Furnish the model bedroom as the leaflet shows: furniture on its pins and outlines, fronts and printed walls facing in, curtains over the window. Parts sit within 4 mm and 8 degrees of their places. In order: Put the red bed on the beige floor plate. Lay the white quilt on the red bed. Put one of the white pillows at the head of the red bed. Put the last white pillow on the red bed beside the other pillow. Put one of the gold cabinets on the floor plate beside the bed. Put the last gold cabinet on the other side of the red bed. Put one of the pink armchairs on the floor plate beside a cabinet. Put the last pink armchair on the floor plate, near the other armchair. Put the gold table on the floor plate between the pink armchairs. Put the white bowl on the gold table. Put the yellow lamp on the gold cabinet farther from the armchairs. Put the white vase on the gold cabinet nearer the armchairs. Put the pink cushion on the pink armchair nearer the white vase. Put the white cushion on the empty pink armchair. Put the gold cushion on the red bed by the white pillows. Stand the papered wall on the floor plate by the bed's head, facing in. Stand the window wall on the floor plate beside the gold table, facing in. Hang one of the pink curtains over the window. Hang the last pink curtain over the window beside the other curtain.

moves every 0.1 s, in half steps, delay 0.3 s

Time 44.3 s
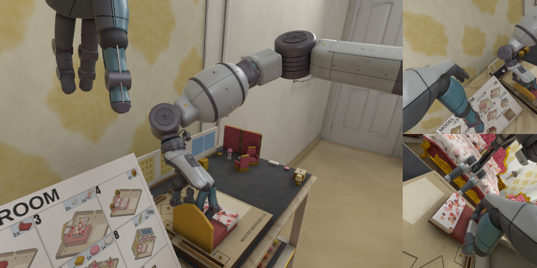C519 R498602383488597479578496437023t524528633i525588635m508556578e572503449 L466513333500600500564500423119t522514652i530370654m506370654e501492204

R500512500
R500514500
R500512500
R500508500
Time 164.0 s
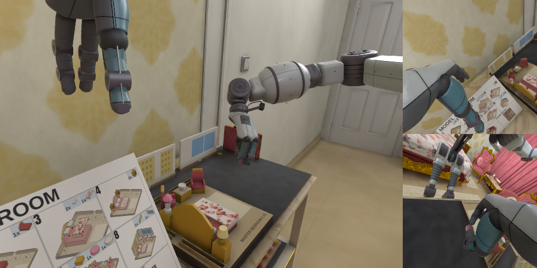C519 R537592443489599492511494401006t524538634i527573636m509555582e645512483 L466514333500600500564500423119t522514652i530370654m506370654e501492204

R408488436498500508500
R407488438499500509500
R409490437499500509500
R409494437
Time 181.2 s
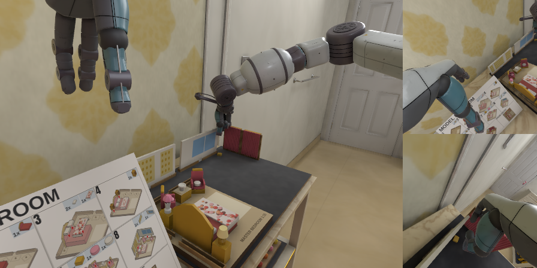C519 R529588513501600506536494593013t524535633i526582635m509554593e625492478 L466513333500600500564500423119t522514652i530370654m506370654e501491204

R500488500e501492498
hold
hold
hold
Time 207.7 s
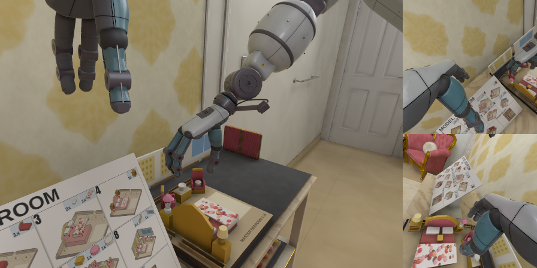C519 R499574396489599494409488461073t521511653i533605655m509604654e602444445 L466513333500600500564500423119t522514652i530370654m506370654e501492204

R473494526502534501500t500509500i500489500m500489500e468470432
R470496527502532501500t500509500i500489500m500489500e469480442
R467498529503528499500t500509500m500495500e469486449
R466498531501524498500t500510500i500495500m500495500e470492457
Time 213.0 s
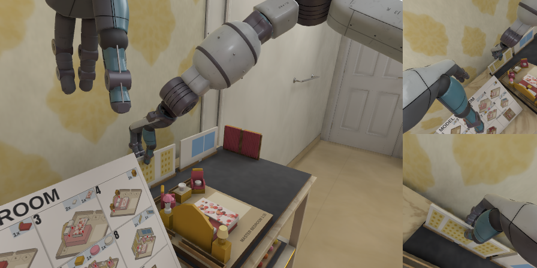C519 R459587436496600504422494562006t521544654i534569655m509570655e573465436 L466513333500600500564500423119t522514652i530370654m506370654e501492204

Rt502519493i498491496m499490495
hold
Ri499491497
hold
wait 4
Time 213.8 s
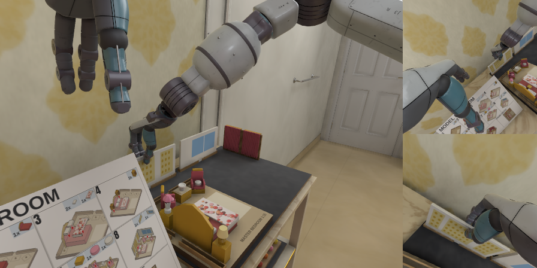C519 R459587436496600504422494562002t521547653i534570654m508570654e573465436 L466513333500600500564500423119t522514652i530370654m506370654e501492204

R501474498e519502523
R503446495500498500500e538506546
R509424484499488502500e555506560
R519424467499476502500e566506565
R529428447500462500500e572526575
R535434433498450499500e574536576
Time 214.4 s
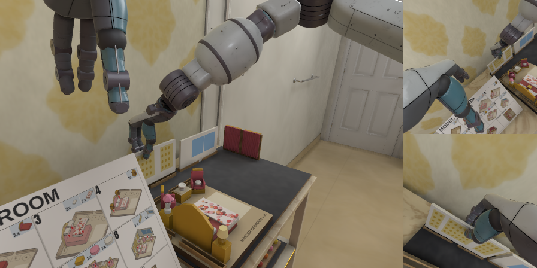C519 R459580435495600504421494561003t521547653i534570654m508570654e577466440 L466513333500600501564500423119t522514652i530370654m506370654e501491204

R541444422497440501500e568520558
R544448414496436500500
R547454405496432500500
R547456400496428500500
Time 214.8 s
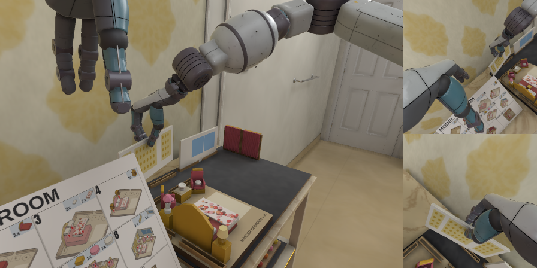C519 R465566424494600502407494537002t521547653i534570654m508570654e590470454 L466513333500600501564500423119t522514652i530370654m506370654e501492203

R549460401496428500500e530516524
R548464403494428499500e518534525
R547472405495430497500
R545484404495430497500
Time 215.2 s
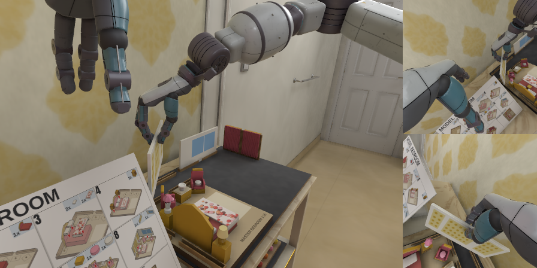C519 R475557405494600499401494490002t521547653i534570654m508570654e600469460 L466513333500600501564500423119t522514652i530370654m506370654e501492204

R542502409495434497500
R538522416495440497500e465590507
R530546434496454495500e463580499
R520564454498468496500e472570500
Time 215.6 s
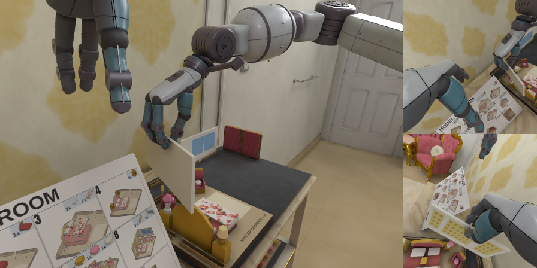C519 R484552385497600495417494445002t521547653i534570654m508570654e602478465 L466513333500600500564500423119t522514652i530370654m506370654e501492204

R511578477498482496500e478560498
R506578490498492499500e485546498
R502570497e491536499
R501558498e496534502
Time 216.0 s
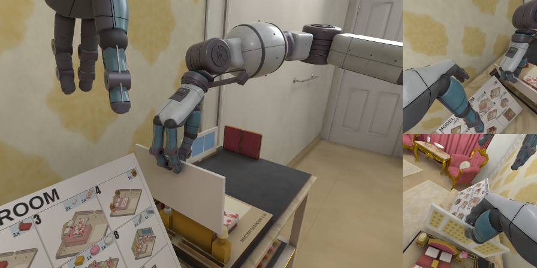C519 R490562374500600493436494423002t521547653i534570654m508570654e596494466 L466514333500600500564500423119t522514652i530370654m506370654e501492204

R500534500e497520501
Re497504498
hold
hold
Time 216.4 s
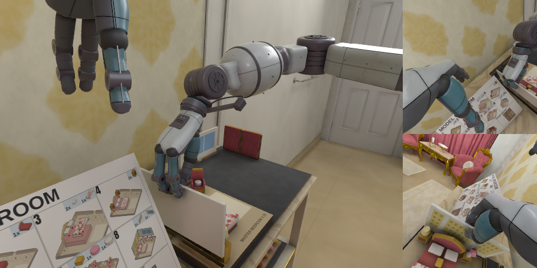C519 R490575373501600492438494422002t521547653i534570654m508570654e594503466 L466514333500600500564500423119t522514652i530370654m506370654e501491204

hold
R504504498
R508508495i498490496m500491496
hold
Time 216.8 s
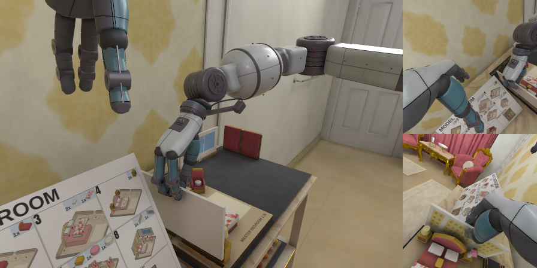C519 R490576373501600492438494422002t521547653i534570654m508570654e594503466 L466513333500600500564500423119t522514652i530370654m506370654e501491204

hold
hold
R501498503
R500496504
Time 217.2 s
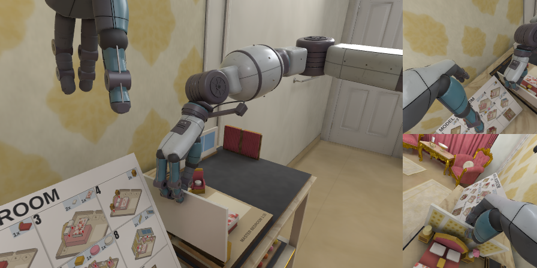C519 R491577372501600492438494422002t521547653i534569654m509570654e594503466 L466513333500600500564500423119t522514652i530370654m506370654e501491204

R500496504
hold
hold
hold
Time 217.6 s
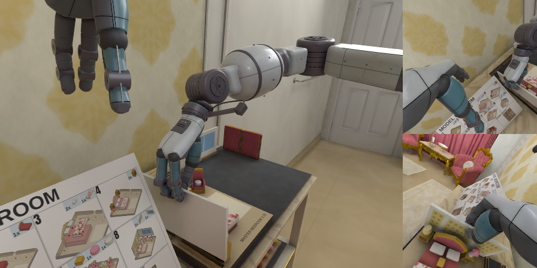C519 R491577373501600492438494422002t521547653i534569654m509570654e594504466 L466513333500600500564500423119t522514652i530370654m506370654e501491204

R500500500
R501500503
R501502503
R501504503
R500506500
R500506500
R498506499
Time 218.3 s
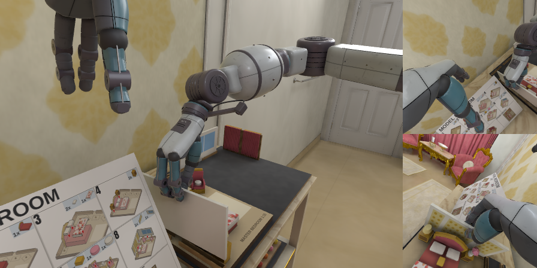C519 R491577373501600492438494422002t521547653i534569654m509570654e594504467 L466513333500600500564500423119t522514652i530370654m506370654e501491204

R498506499
R498506499
R498506499
R500508500
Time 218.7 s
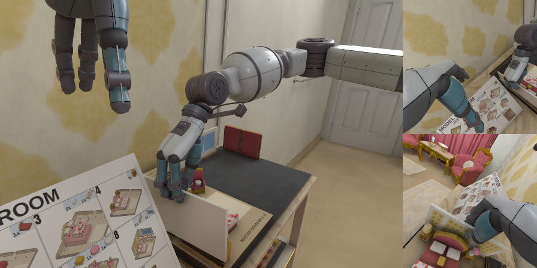C519 R491578373501600492438494422002t521547653i534569654m509570654e594505467 L466513333500600500564500423119t522514652i530370654m506370654e501491204

R500508500501502503500
R502506501
R502504501501502503500
R503504499502500504500
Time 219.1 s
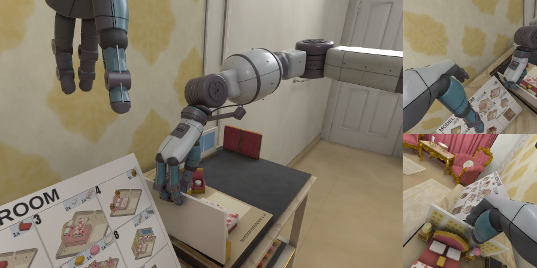C519 R491580373501600492438494422002t521547653i534569654m509570654e594506466 L466513333500600500564500423119t522514652i530370654m506370654e501491204

R505506496504500505500
R506506494504500505500e498482496
R506508494502500504500
R505506496502500504500
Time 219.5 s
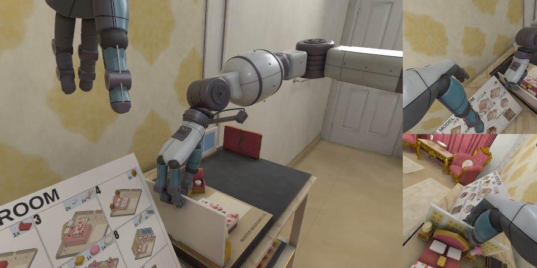C519 R491581373499600493437493423002t522547653i534569654m510570654e594505467 L466513333500600500564500423119t522514652i530370654m506370654e501491204

hold
hold
hold
Rt501509497i499495498m499495498
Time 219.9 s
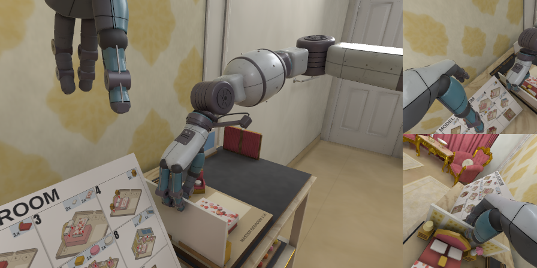C519 R492582372495600495437493423002t521547653i534569654m509570654e594503466 L466513333500600500564500423119t522514652i530370654m506370654e501491203

Rt501500500i500499500m500499500
Rt500499500i500501500m500501500
Ri500501500
Rt500500499i500501500m500501500
Ri500502500m500502500
Rt500496500i500505500m500505500
Rt500495500i500505500m500505500
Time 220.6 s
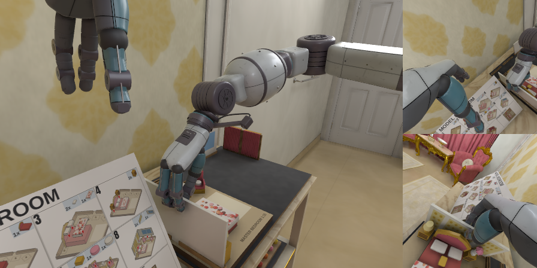C519 R492582372495600495437493423006t521544653i534571654m509571655e595503466 L466513333500600500564500423119t522514652i530370654m506370654e501491203

hold
Rt500498500
R499488502
R499464502
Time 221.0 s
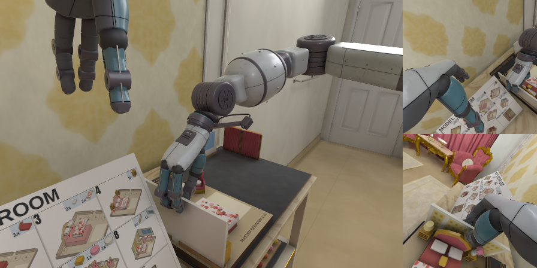C519 R492583372495600495437493423015t521541653i534575654m509576655e594503466 L466513333500600500564500423119t522514652i530370654m506370654e501491203

R500440512500504500500e512464503
R503428527500510500500e529452510
R506434552500518500500t500497500i500503500m500503500e542446515
R508446572500526500500
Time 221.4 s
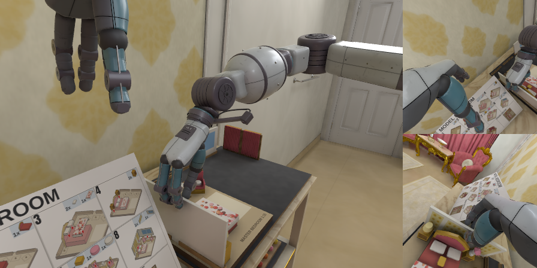C519 R492578373495600495437493423017t521539653i534576654m509577655e595502467 L466513333500600500564500423119t522514652i530370654m506370654e501491203

R510462589501532498500
R509472598500536500500
R511484604500538500500e566462518
R512492609500540500500e564462514
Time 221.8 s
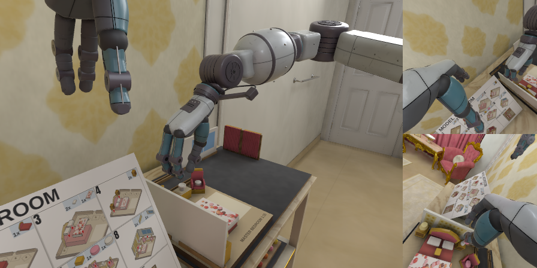C519 R493566384495600496427494432022t521537653i534579654m510579655e603492469 L466514333500600501564500423119t522514652i530370654m506370654e501493204

R513494612501540498500e565462513
R515500613501542498500e557474510
R512500614500542500500e555478509
R512498614500542500500e552478507
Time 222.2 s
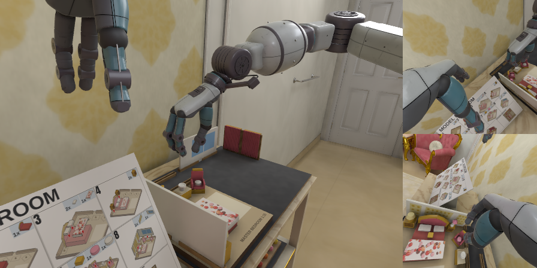C519 R495563406494600498411494455023t521536653i534579654m510580655e617484473 L466513333500600501564500423119t522514652i530370654m506370654e501491204

R512502614500542500500
R512498614503542499500
R512500614503542499500e538494506
R512500614503542499500e532496505
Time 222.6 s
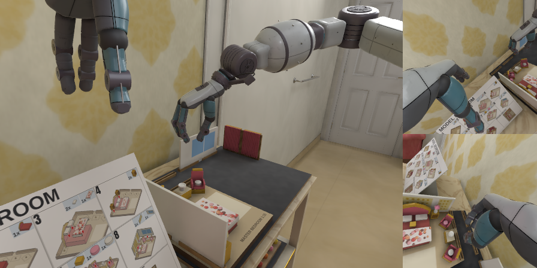C519 R498563429494600498402494483023t521536653i534579654m510580655e628479475 L466513333500600500564500423119t522514652i530370654m506370654e501492204

R511500616502542501500e528494503
R512502614500540500500e520498502
R513504612501540498500
R512506609503540499500
